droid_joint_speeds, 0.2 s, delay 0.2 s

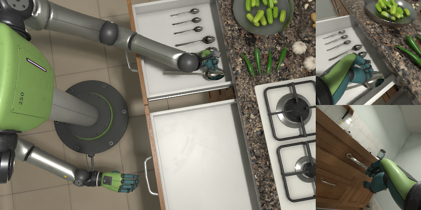R joints -30 -9 24 106 -60 26 61, 394 -312 16, 77 -4 -64, 63 -4 77, 19, tips 15 30 124, 21 64 125, 4 64 125, -12 65 122, -28 67 109. L joints 40 6 -27 69 -6 -81 128, 719 167 92, 58 -33 -75, -5 -93 37, 0, tips 15 -42 124, 24 -52 125, 8 -53 126, -10 -42 56, -22 -42 51. Camera 492 -144 1196, -1 13 -99, 100 4 0

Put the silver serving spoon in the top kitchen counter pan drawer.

[0.00, 0.00, 0.00, 0.00, 0.00, 0.00, 0.00, 0.79, 0.000, 0.000, 0.000, 0.000, 0.000, 0.000, 0.000, 0.000, 0.000, 0.000, 0.000, 0.000, 0.000, 0.000, 0.000, 0.13, 0.04, -0.14, 0.36, 0.23, -0.25, -0.20, 1.00, 0.000, 0.000, 0.000, 0.000, 0.000, 0.000, 0.000, 0.000, 0.000, 0.000, 0.000, 0.000, 0.000, 0.000, 0.000]
